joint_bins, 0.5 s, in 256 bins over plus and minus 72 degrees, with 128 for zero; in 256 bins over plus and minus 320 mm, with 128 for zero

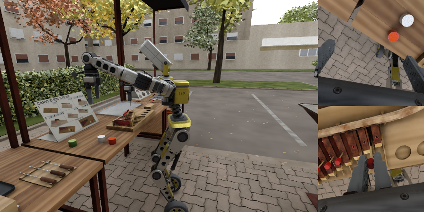R joints 90 43 -75 122 -82 103 99, 348 -139 191, -1 -1 -100, -33 -94 1, 11. L joints 120 58 -97 71 -81 113 -166, 465 419 323, 0 0 -100, 0 -100 0, 110. Torso joints 397. Base. Camera 152 1340 518, -4 -97 -26, -100 4 -1

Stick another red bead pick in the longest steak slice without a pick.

125 115 120 123 120 122 135 18 128 128 128 127 128 129 128 255 127 128 128 128
